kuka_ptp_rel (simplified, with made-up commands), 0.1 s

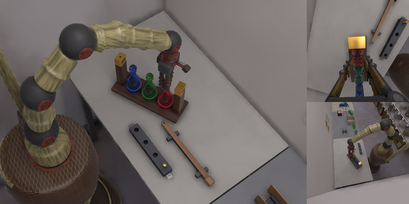R joints -13 10 27 93 0 51 -118, 568 121 206, -1 -1 -100, -76 -65 1, 33. Torso joints 270. Base. Camera 178 -769 1756, 17 46 -87, 95 -33 1

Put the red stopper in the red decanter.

PTP_REL {A1 -0.04, A2 0.26, A3 0.21, A4 0.00, A5 0.00, A6 -0.47, A7 0.05}
GRIP(24.8)
